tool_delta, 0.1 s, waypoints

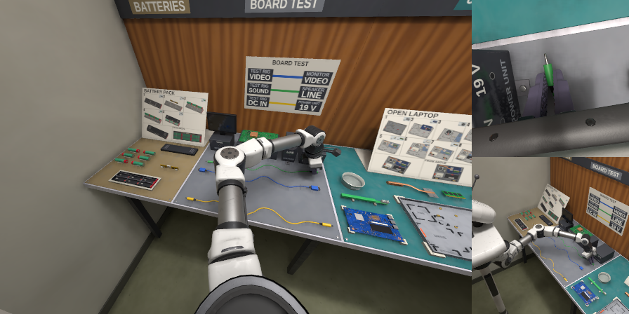R 375 539 536, 34 94 8, -14 14 -98, 9. Base. Camera 556, 0 65 76, 100 0 0

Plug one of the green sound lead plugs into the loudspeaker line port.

R503498481503498485491 B500500500
